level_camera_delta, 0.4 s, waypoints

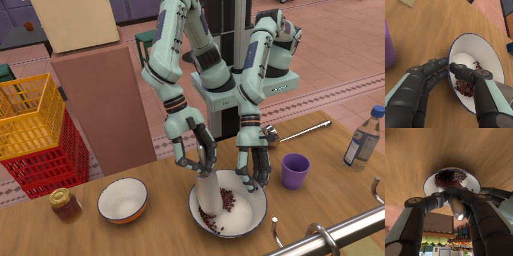R -19 535 475, 30 88 -37, 77 0 63, 0, tips 0 -9 174, 15 4 174, -15 10 177. L 131 627 469, -4 70 -71, -74 -50 -45, 0, tips 0 10 176, 15 -8 177, -15 -9 177. Camera 683, -5 64 77, 100 9 0

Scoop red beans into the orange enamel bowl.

R500500500500500500500t500515492i500493497m500484493 L500500500500500500501t500474486i500520489m500523488
